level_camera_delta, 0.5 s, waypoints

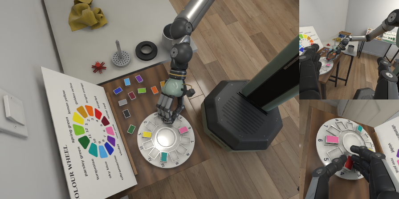R 75 702 210, -13 59 -80, -83 -51 -24, 8, tips 0 -14 145, 23 12 146, 0 12 146, -23 13 147. L 384 421 10, -54 7 84, 83 -10 54, 126, tips 0 76 145, 23 -74 147, 0 -74 147, -23 -74 147. Camera 748, 0 93 37, 100 0 0

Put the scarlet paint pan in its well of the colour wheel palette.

R500504500499500501504t500498500i500502500m500502500r500502500 L500500500500500500500
